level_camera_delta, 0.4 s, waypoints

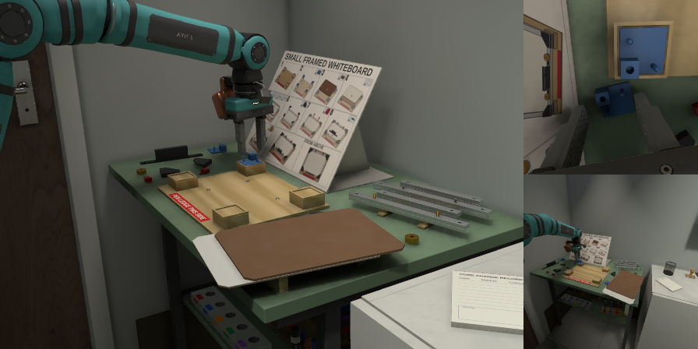R -44 403 1432, 0 100 0, -77 0 -64, 47. Base. Camera 1258, -1 32 95, 100 5 0

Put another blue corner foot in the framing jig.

R500536501500500499500 B500500500
